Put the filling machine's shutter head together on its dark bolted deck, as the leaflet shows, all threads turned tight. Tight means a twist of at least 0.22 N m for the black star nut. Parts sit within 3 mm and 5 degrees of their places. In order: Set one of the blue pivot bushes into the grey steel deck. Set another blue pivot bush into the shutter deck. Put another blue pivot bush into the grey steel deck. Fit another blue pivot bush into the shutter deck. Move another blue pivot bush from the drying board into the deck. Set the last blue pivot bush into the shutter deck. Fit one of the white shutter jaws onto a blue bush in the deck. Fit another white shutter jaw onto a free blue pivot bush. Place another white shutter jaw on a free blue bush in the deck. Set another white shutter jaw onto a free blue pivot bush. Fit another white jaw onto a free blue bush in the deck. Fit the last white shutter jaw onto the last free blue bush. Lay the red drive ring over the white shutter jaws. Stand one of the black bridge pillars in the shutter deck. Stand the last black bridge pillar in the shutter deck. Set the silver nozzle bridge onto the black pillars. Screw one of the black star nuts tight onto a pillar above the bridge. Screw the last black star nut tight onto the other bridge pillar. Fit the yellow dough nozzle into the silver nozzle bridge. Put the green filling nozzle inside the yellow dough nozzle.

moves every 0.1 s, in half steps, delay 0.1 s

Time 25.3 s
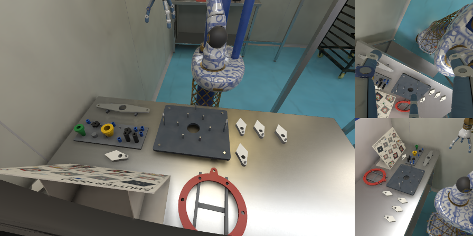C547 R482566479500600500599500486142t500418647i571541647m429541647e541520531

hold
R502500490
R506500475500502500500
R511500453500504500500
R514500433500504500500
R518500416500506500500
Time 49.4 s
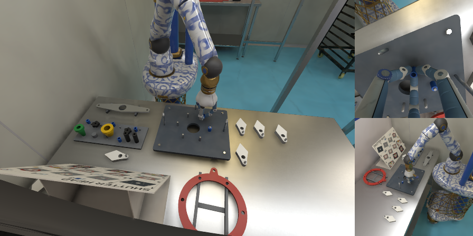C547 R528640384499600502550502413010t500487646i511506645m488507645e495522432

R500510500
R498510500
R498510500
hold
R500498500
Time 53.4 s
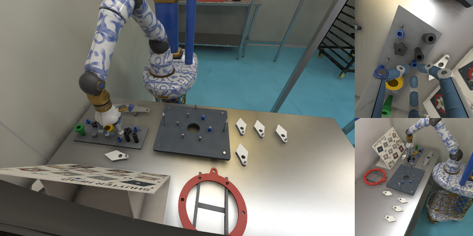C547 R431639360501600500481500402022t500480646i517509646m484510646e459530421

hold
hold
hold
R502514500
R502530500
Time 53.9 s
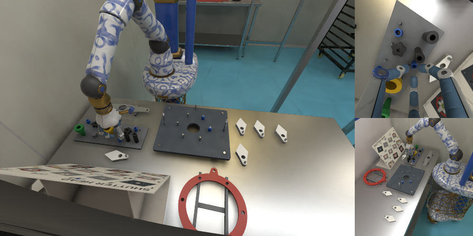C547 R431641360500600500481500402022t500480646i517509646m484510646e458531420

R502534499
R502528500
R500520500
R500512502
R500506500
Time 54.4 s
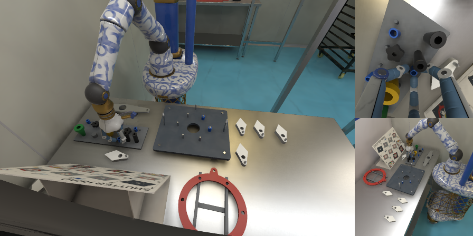C547 R431648360500600500481500402022t500480646i517509646m484510646e458534417

hold
R500500500
hold
Rt500502500i498499500m501499500
Rt500505500i497498500m503498500
Ri497498500
Rt500504500i497498500m503498500
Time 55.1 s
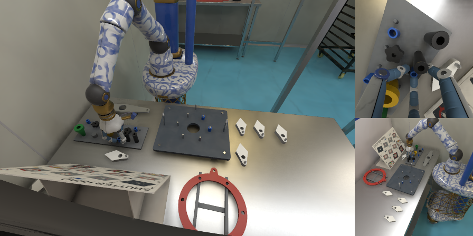C547 R431649360500600500481500402019t500483646i515509646m485509646e457534416

Rt500502499i497499499m502498499
Rt500506497i492496496m507496496
Rt500510495i487493493m512493493
Rt500510495i487492493m513492493
R500496500
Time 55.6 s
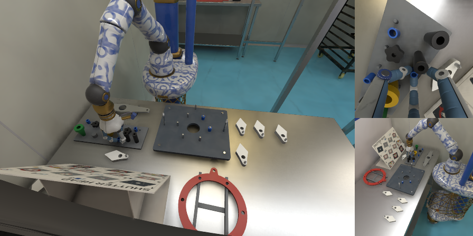C547 R431649360500600500481500402011t500487645i512507645m488507645e457534416

R500482500i488493493
R500462500m512493493
R500438500
R508422500
R542422498
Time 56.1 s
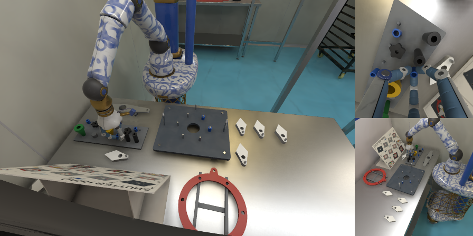C547 R431642360500600500481500402010t500487645i512506645m488507645e458531420

R579434494
R607464492
R621490492
R626502491500498500500
R627504493
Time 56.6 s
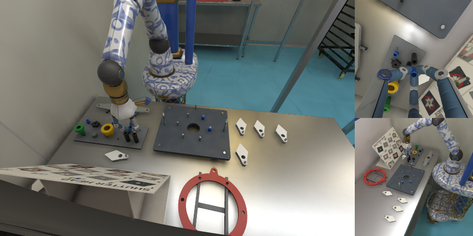C547 R452629358499600500481500402010t500487645i512506645m489507645e469524426

R627504493
R627504491
R627504491
R627502493500498498500
R627502493
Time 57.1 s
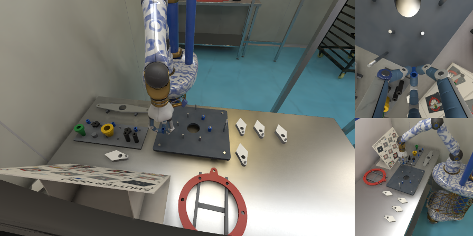C547 R486630355499600500482499402010t500487645i512506645m489507645e482525425

R623504492
R611504491
R592506493
R563514496
R537520499
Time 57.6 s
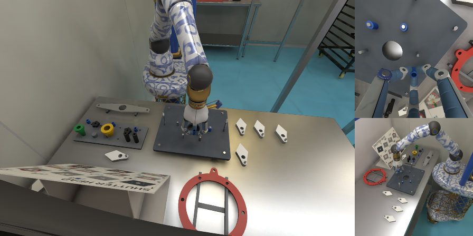C547 R516631353499600500483500401010t500487645i512506645m489507645e495530422

R516518500
R504512499
hold
R498504500
hold
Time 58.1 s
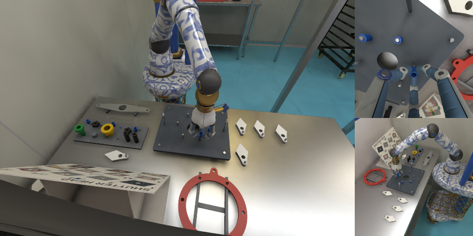C547 R521635353500600500483500401010t500487645i512506645m489507645e498532420

hold
hold
hold
R498502501503500497500
R498506501
R498510500m511492494
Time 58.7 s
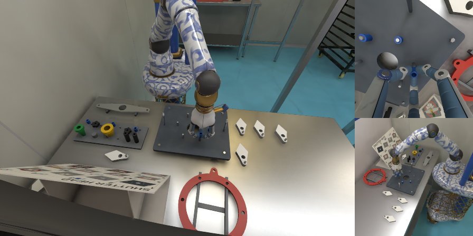C547 R521636353501600501483501401010t500487645i512506645m489507645e497533420

R500510500
R500510502
R500510502
R500512500
R500512500
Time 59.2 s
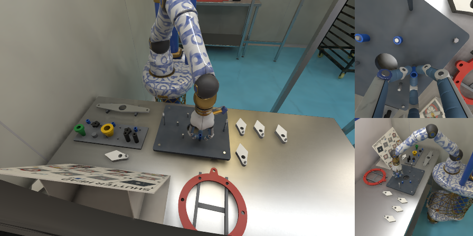C547 R521638353501600501483501401010t500487645i512506645m488506645e497534418

R498512500
R498512500
R500512500
R500512500
R498510500
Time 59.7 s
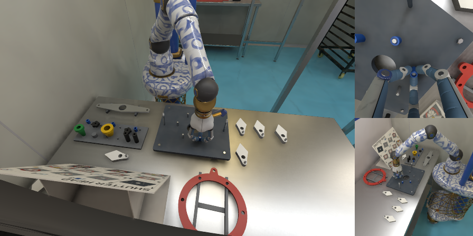C547 R521642353501600501483501401010t500487646i512506645m488506645e497535417

R498510500
R500508500
R500500500
hold
hold
hold
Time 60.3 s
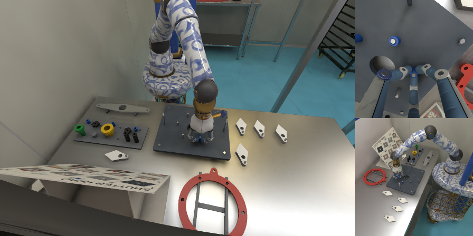C547 R521643353501600501483501401010t500487646i512506645m489506645e498536417

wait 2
R500498500t500508496i489495494m509494494
Rt500504499i495498498m504497498
Rt500499500i501500500m499500500
Ri501500500m499500500
R500498500t500498500i501501500m499501500
R500496500t500498500i502501500m498501500
